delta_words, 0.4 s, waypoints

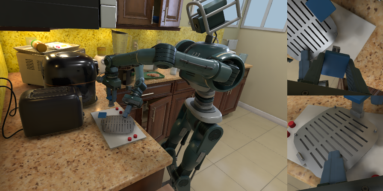R -62 514 825, -36 61 -71, -89 0 45, 0. L -145 425 849, -1 100 0, -69 -1 73, 39. Base. Camera 549, 3 42 91, 100 -8 0

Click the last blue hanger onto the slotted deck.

R down 8 away 1 tipaway 1 tipright 1 open 1 L right 56 up 1 near 34 ccw 17 close 9 B500500500
